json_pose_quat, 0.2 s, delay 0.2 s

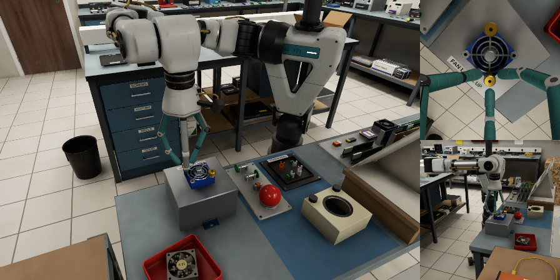R 531 -128 126, 0 0 -100, 94 -35 0, 26, tips 0 -19 200, 16 10 200, -17 10 200. Camera 924 178 531, -71 -42 -56, -51 86 0
{"arm": {"position": [0.531, -0.128, 0.126], "rotation": [0.001, 0.821, 0.571, -0.001], "gripper": 0.026, "thumb": [0.000, -0.019, 0.200], "index": [0.016, 0.010, 0.200], "middle": [-0.017, 0.010, 0.200]}}

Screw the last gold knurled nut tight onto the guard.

{"arm": {"position": [0.531, -0.128, 0.124], "rotation": [0.000, 0.473, 0.881, 0.000], "gripper": 0.017, "thumb": [0.000, -0.014, 0.200], "index": [0.011, 0.007, 0.200], "middle": [-0.013, 0.008, 0.200]}}
